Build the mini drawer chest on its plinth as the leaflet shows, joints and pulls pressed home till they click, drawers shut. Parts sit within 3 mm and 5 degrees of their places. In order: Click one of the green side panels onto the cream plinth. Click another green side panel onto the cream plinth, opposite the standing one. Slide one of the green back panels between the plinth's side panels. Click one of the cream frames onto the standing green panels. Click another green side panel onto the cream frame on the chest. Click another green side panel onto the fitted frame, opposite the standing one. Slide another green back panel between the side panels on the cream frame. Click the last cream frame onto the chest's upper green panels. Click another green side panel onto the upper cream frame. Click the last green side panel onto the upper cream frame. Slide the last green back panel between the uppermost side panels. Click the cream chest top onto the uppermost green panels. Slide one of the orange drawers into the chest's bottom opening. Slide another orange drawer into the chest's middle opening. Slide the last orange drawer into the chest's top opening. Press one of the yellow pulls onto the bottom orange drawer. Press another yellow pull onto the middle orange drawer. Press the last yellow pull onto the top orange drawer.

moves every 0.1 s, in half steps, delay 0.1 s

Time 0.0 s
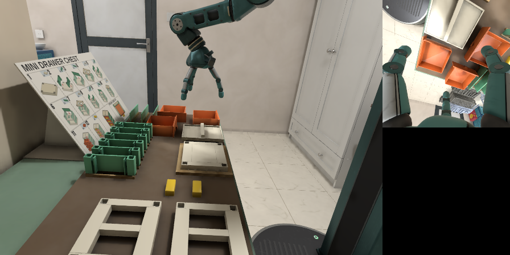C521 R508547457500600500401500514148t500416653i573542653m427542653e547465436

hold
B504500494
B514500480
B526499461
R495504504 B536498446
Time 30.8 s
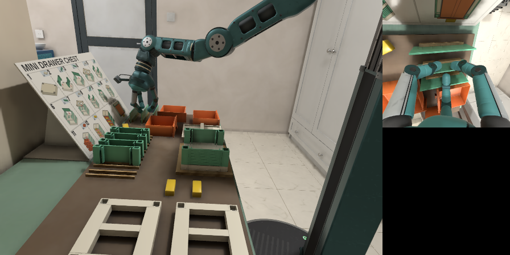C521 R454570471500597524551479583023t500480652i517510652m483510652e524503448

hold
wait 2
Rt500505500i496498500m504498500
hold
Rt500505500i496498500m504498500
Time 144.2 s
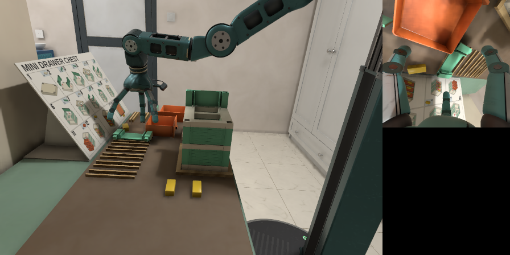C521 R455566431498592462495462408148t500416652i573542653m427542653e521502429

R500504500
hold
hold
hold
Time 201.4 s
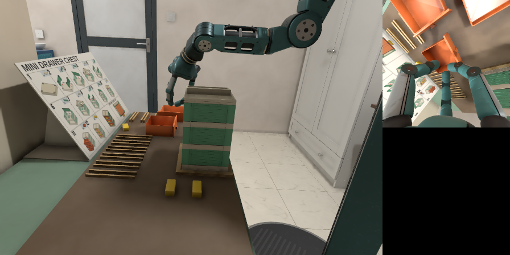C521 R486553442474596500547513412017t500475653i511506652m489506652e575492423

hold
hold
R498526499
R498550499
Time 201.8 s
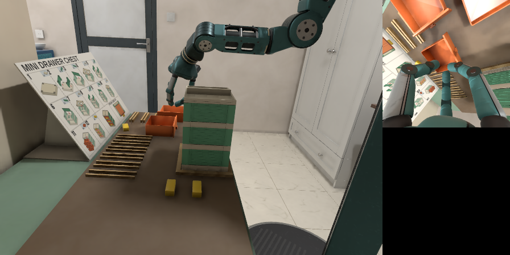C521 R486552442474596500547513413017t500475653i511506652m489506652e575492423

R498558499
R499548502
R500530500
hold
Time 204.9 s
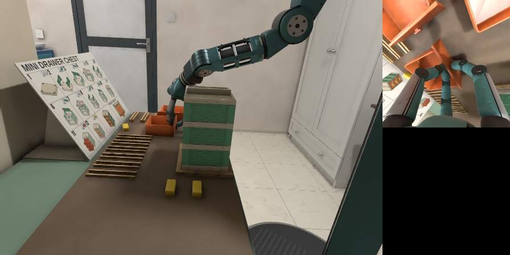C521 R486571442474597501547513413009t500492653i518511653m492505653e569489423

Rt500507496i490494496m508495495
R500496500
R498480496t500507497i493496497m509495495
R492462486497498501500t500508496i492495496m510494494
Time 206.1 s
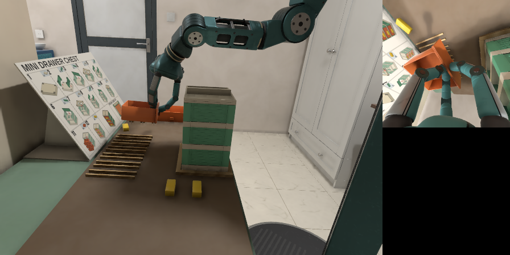C521 R474548412471594482561503420003t500494652i514508651m494504652e566488417

R504444389487476499500t500515491i483490490m519489487
R515448389488474498500t500516491i482490490m520489486
R528452391490472497500t500517490i481489489m521488485
R540456394493470496500t500518489i480489488m521488484
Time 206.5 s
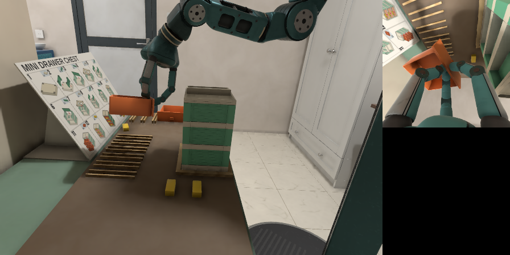C521 R474536388476592469573496432003t500494652i514508651m494504652e564487412

R555462400497470494500i479488487m522487483
R570470406501470491500t500519488i479488486m523487482
R586482418504472489500t500520487i478487485m524486481
R599492432508474486500i477487484m525486480
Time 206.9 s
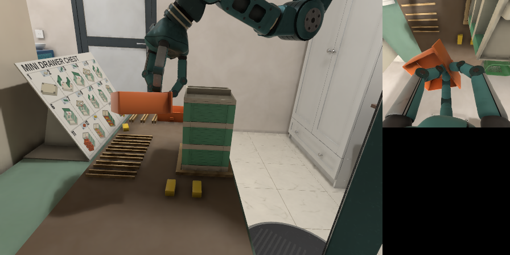C521 R485528366487592463586491449002t500494652i514508651m494503652e566487406

R611504451512476484500t500521486i476486484m526485479
R617516468513480482500t500522486i475486483m527485478
R619526490514488480500t500523485i474485482m527484477
R617530505514494480500t500523484i474485481m528484476
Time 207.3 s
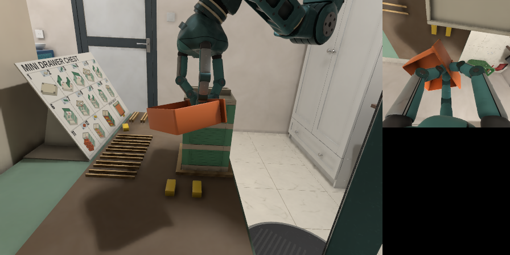C521 R508528354504595469592485464002t500495652i513508651m494503652e574489403

R617532517513500477500t500524483i473484480m529483475
R616536527513506477500t500525483i472484479m530483474
R611538536513514477500m530483473
R606542545514522480500t500525482
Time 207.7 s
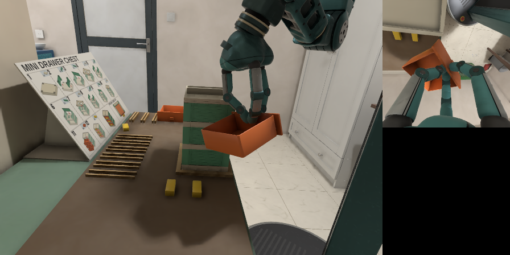C521 R534535357518596478589475463002t500495652i513508651m494503652e585493407

R597550556517530487500
R587558566521540496500
R564566578522548510500
R537570588522552526500
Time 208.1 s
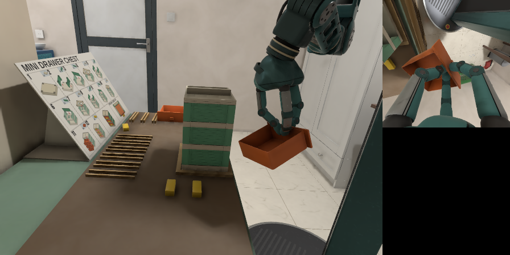C521 R553544366524596484579471445001t500495652i513508651m494503652e596495417

R506570594521550540500
R481562586519542548500
R468548560512526539500
R466536531505512524500
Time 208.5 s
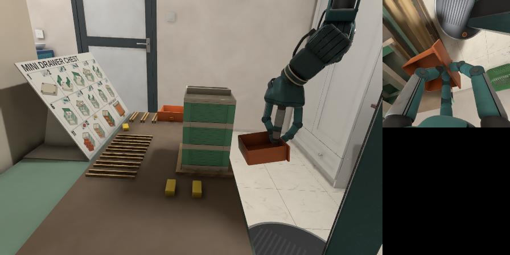C521 R557560387494600497554501416001t500495652i513508651m494503652e605495430

R477520512503506511500
hold
hold
hold
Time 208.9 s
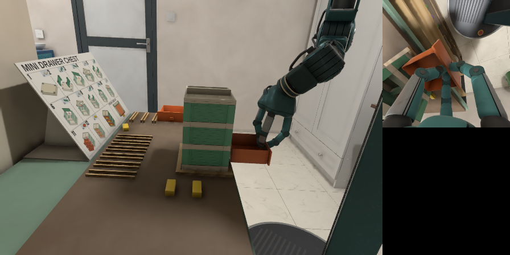C521 R552565392483598500548509413001t500495652i513508651m494503652e605495430

hold
R500500500
hold
hold
hold
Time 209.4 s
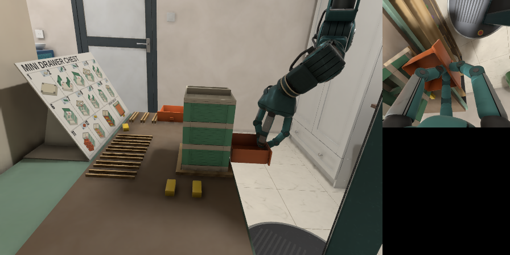C521 R552565392483598501548509413001t500495652i513508651m494503652e605495430

R499500502497498501500
R496500502496496502500
R492500502496496502500
R487500502498496503500
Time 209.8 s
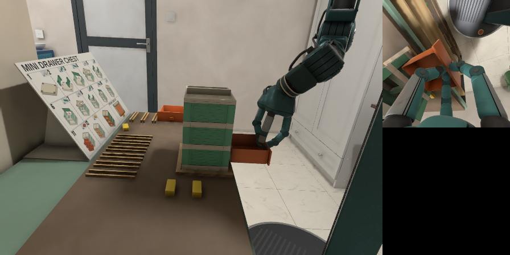C521 R552565392482598499549508413001t500495652i513508651m494503652e606495431

R478500501
R469500501499500502500
R455500497
R447500500
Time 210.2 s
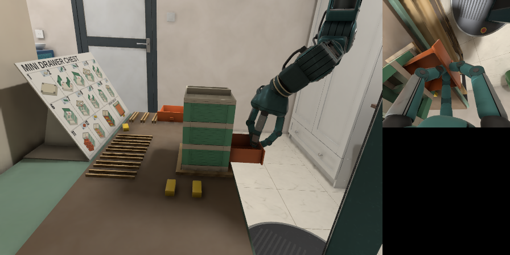C521 R546565392481598497550508414001t500495652i513508651m494503652e606495430

R444500500
R452500500
R472500500
R491500499
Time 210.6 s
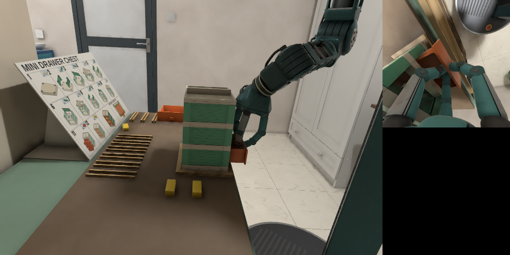C521 R536565392481598497550507414001t500495652i513508651m494503652e602495424

hold
hold
Rt500509494i488493492m514492490
Rt500491501i507504499m494504501
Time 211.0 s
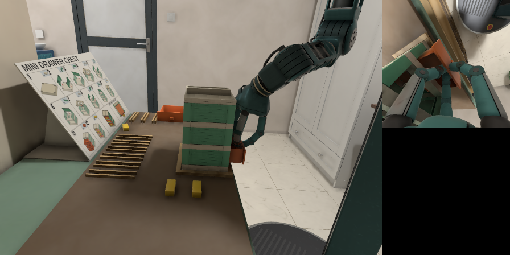C521 R535565392480598497550508414001t500495652i513508651m494503652e601495423

hold
Ri507504499
Ri507504500m496502500
Ri503502502
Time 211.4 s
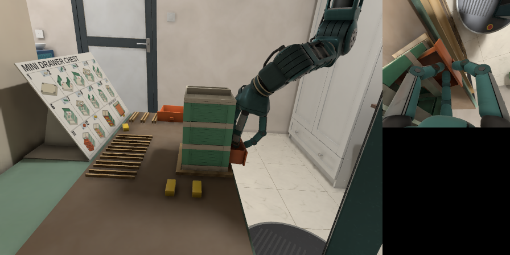C521 R535565392480598497550508414016t500487653i519511650m489506652e602495423

Ri500500502m499500500
Ri498499502
hold
hold
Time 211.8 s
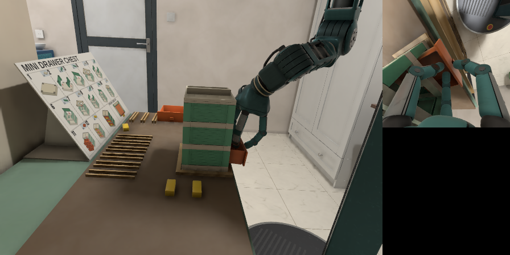C521 R535565392480598497550508414019t500486653i522513652m487507652e602495423

hold
R505480499503502502500
R513462498505506507500
R526472499501506522500
R538498499499502534500
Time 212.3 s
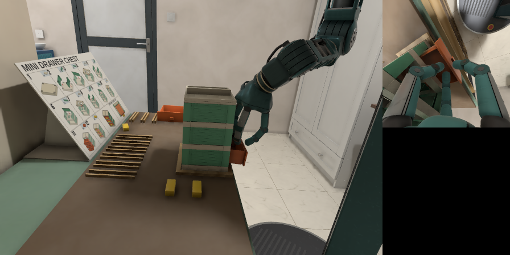C521 R536561392478598500548511413019t500486653i521512652m487507652e602495424

R539518500500500537500
R530526501501500531500
R502530501499500518500
R475528499
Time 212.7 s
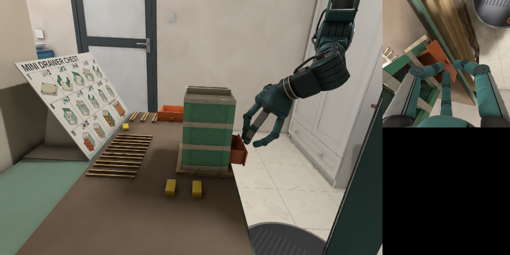C521 R543563392455589501543522413019t500486653i521512652m488507652e605495431

R457518498500500500500
R454506499
R463498500
R477498500
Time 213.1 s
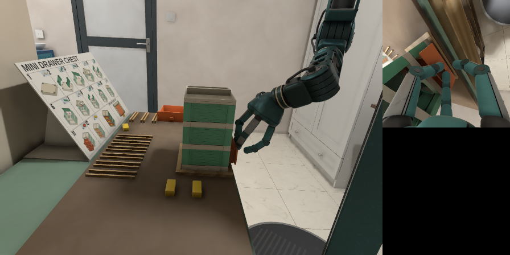C521 R536567392453588500543523413019t500486653i521512652m488507652e603495427

R488500500
R497500501
R512496500
R521494500
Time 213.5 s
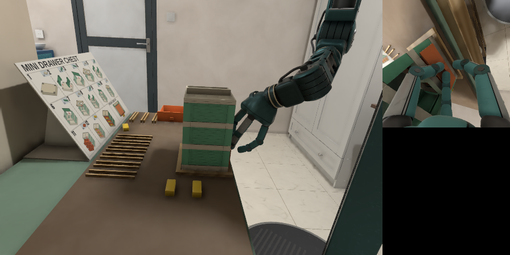C521 R532567392453588500543523413018t500486653i521512652m488507652e603495426

R516496500
hold
hold
hold
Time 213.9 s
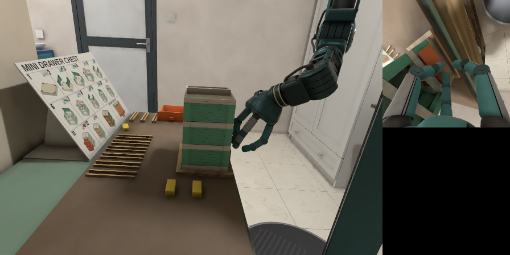C521 R535566392452588500543524413018t500486653i521512652m488507652e604495427

hold
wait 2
R507508525508502482500
R515516555517502462500
R519514583520502445500
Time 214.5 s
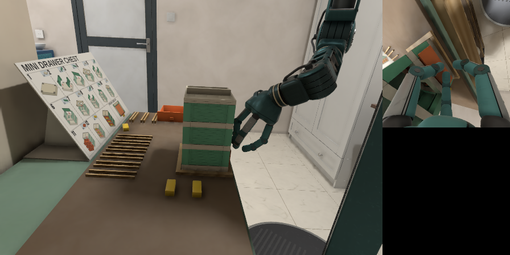C521 R536567394457590503543523413018t500486653i521512652m488507652e604495427

R521506604518500437500
R510490619510496446500
R498476624502494464500
R487468626498490480500
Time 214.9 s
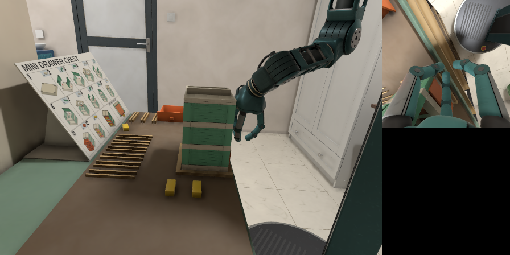C521 R541568414496599512552512415018t500486653i521512652m488507652e606495425

R478468623496486491500
R467474622495484501500
R459482620493488512500
R453490618489500531500
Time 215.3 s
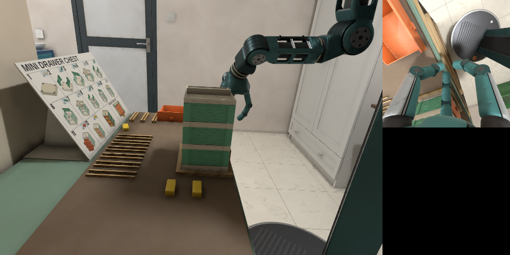C521 R537562440505600507560503420018t500486653i521512652m488507652e610495421

R452498611489514544500
R467512582491518541500
R480524551494516531500
R492520523497510517500
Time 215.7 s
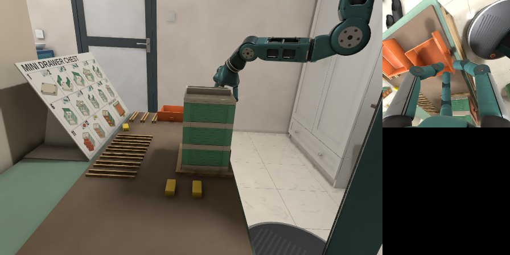C521 R528562462481598500553510416018t500486653i521512652m488507652e607495418

R497508505
hold
hold
hold
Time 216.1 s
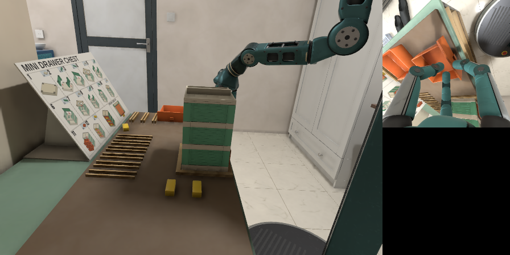C521 R527565465474597499549513414018t500486653i521512652m488507652e606495418

hold
hold
R500512500
R498526499
R498530499
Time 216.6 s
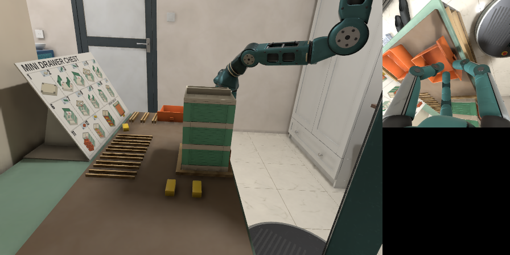C521 R527566465474597500549513414018t500486653i521512652m488507652e606495418

R500526500
R500516500
hold
hold
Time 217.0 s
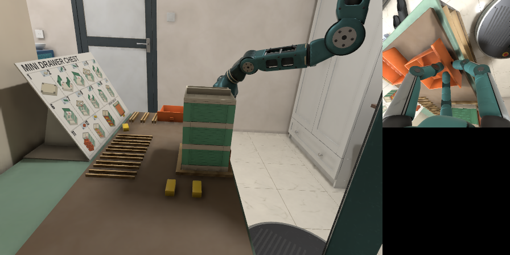C521 R527571465474597499549513414018t500486653i521512652m488507652e604495419

R500500500501500498500
hold
R500500500
Rt500503499i498499500m502499500
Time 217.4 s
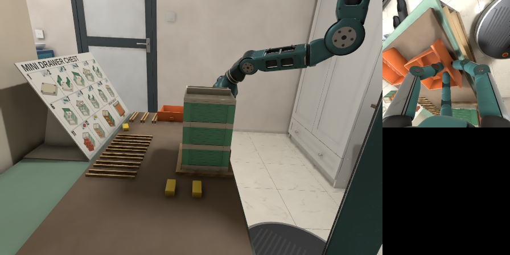C521 R527571465475597500549513414018t500486653i521512652m488507652e604495419

Rt500506499i497498500m504498500
Rt500505500i496498500m504498500
Rt500504500i496498500m504497500
Rt500504500i496498500m504497500
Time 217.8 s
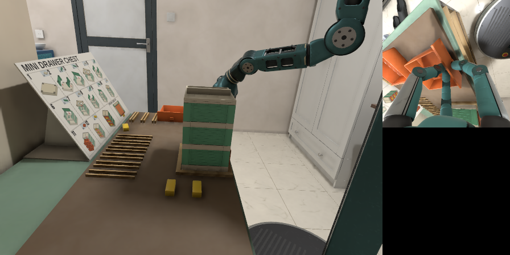C521 R527571465475597500549513414010t500491652i518510652m491505653e604495419

Rt500505500i501500500m505497500
Rt500505497i493496497m507496496
Rt500505496
Rm506496495
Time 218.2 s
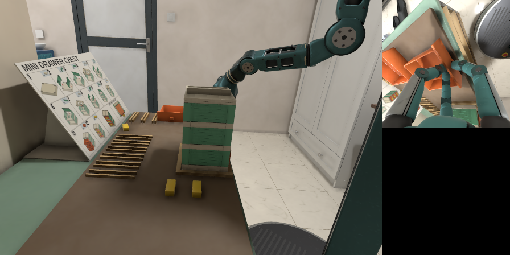C521 R527571465475597500549513414007t500493653i518510652m493504653e604495419

Rt500506497i493496497m507496495
R501496498i493496497m508495495
R504478493499500497500t500507497i492496497m509495495
R509458480500502493500t500508496i491495496m510494494
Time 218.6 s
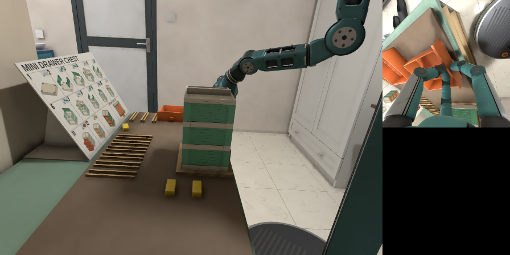C521 R527570464475597500549512414004t500493652i515509651m494504652e604495419

R526452450499504481500t500509495i490494495m511494493
R547456421502508469500t500510495i489494494m512493492
R563458410508508466500i488493494m513492492
R573462406513504466500t500511494i488493493m514492491
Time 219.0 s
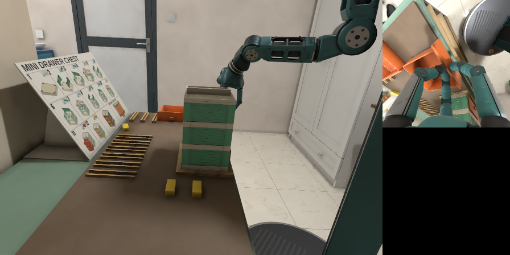C521 R533562455488599501548506412004t500493652i514508651m494504652e610495418

R572476403512496470500t500512494i487492493m515491490
R568486398509488475500t500513493i486492492m516491489
R563488393502488485500t500514492i485491491m517490488
R552484389494494494500i484490490m518489487
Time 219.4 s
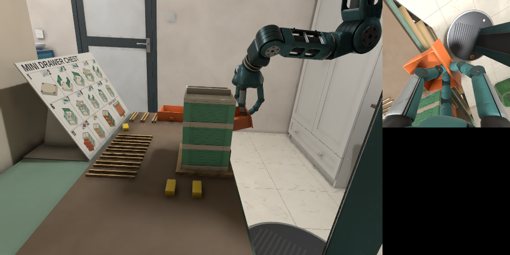C521 R549556431509599511551505414003t500494652i514508651m494504652e617494424

R537480383492500507500t500515491i483490490m519489486
R520474380489504519500t500516490i482489489m520488485
R508472382488504530500t500517490i481489488m521488484
R499476389487504531500t500517489i480488487m522487483
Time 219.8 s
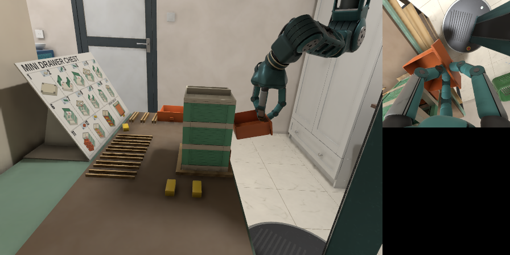C521 R555552410502600507551505414003t500494652i514508651m494503652e614493433

R489492418490504526500t500518489i479488487
R483506449493502517500t500519488i478487485m524486481
R486510476
R495504493497500501500t500520487i477486484m525485480
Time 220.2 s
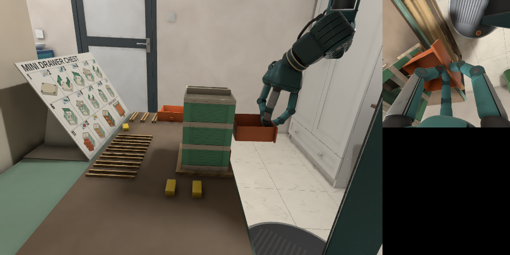C521 R552550392482598501548510413002t500494652i514508651m494503652e606494432

Rt500521486i476486483m526485478
Ri475486482m527485477
Rt500522485i474485481m528484476
Rt500523484i473485480
Rt500524484i473484480m529483475
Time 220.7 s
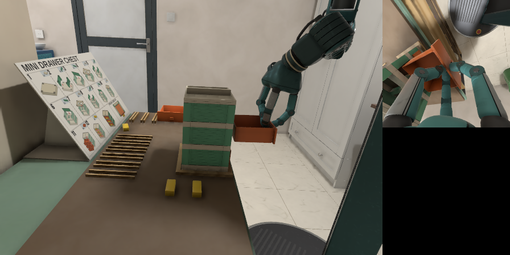C521 R552550392483598500548509413002t500494652i513508651m494503652e606494432

Rt500524483i472484478m530483473
hold
Ri472484479
hold
R496500500501500503500
R491502499500498504500
R484502500500498504500
R480502502
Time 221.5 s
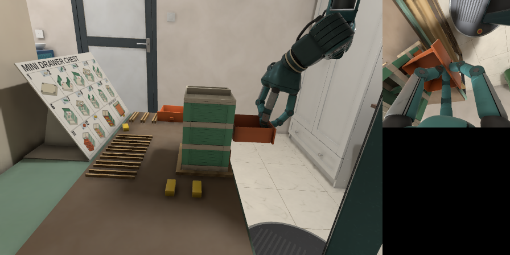C521 R551550391481598500548509413002t500494651i513508651m494503652e606494432

R474500501501500503500
R469500498
R457500498
R450500499
